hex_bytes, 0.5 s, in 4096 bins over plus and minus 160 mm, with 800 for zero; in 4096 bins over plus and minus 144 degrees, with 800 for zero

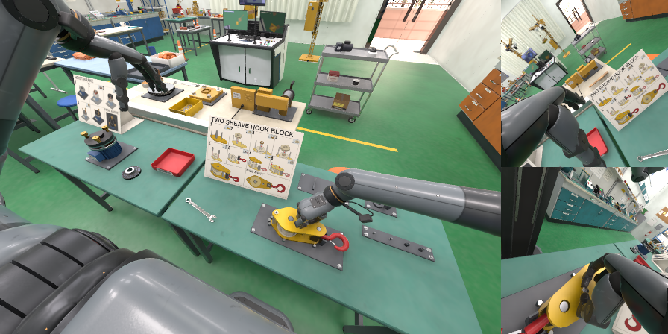R 194 565 253, 1 100 -1, -99 1 -13, 1, tips 17 33 107, 25 56 109, 6 44 66, -13 41 58. L -273 188 425, 0 100 0, -40 0 -92, 96, tips 17 13 122, 29 -106 123, 6 -107 125, -18 -107 121. Base. Camera 1435, 0 73 68, 100 0 0

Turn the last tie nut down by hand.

7F87EB809800801953FFF8017E280180080080080080D7EF7FD8187ED800800800800800800000800800800800800800800800800800800800800800800
